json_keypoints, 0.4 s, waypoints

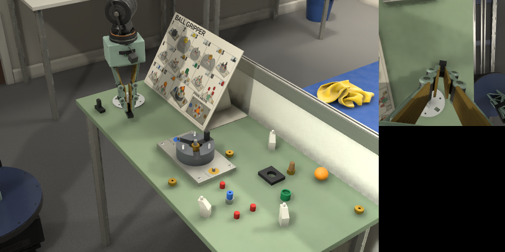R 626 267 829, 1 0 -100, -58 -81 0, 11. Base. Camera 1599 -835 1693, -46 70 -55, 83 55 1
{"arm": {"points": [624.7, 266.9, 948.9, 634.7, 279.2, 828.9, 616.7, 254.1, 828.8]}, "base": [0.0, 0.0, 0.000]}

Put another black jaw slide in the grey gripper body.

{"arm": {"points": [707.7, 248.3, 993.3, 711.6, 257.4, 873.3, 704.2, 238.6, 873.3]}, "base": [0.0, 0.1, -0.001]}
